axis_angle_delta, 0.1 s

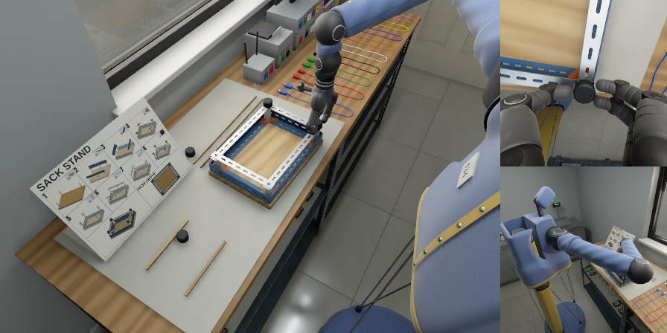R 482 -488 111, 0 0 -100, -17 -99 0, 34, tips 0 -29 159, 15 28 160, -15 27 160. Base. Camera 369 443 987, 24 -59 -77, -94 -35 -2

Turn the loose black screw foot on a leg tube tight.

position: 0.1 0.0 0.1; rotation: -0.02 -0.01 1.00 23.0; gripper: 2.6; thumb: 0.0 0.5 0.0; index: 0.0 -0.5 0.0; middle: 0.0 -0.5 0.0
base: 0.0 0.0 0.0
